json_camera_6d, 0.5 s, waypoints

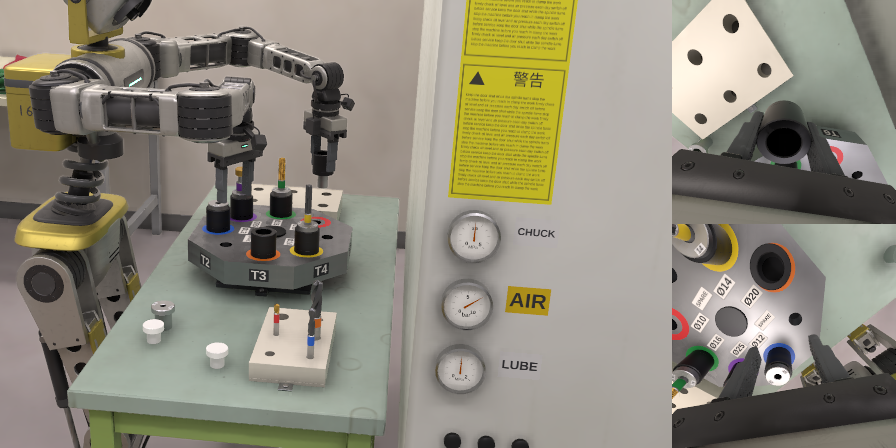R -208 -64 1739, -7 92 39, -63 26 -73, 59. L -30 -144 2026, -5 93 36, 60 31 -74, 50. Base. Camera 767, 5 -93 -36
{"right": {"position": [-0.208, -0.064, 1.739], "rotation": [0.771, 0.300, -0.561, -0.632, 0.258, -0.731], "gripper": 0.059}, "left": {"position": [-0.030, -0.144, 2.026], "rotation": [0.798, -0.181, 0.574, 0.600, 0.314, -0.736], "gripper": 0.050}, "base": [0.000, 0.000, 0.000]}

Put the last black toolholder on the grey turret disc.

{"right": {"position": [-0.292, 0.073, 1.610], "rotation": [0.664, 0.379, -0.645, -0.740, 0.212, -0.638], "gripper": 0.059}, "left": {"position": [-0.040, -0.102, 1.901], "rotation": [0.799, -0.180, 0.574, 0.600, 0.312, -0.737], "gripper": 0.040}, "base": [0.000, 0.000, 0.000]}
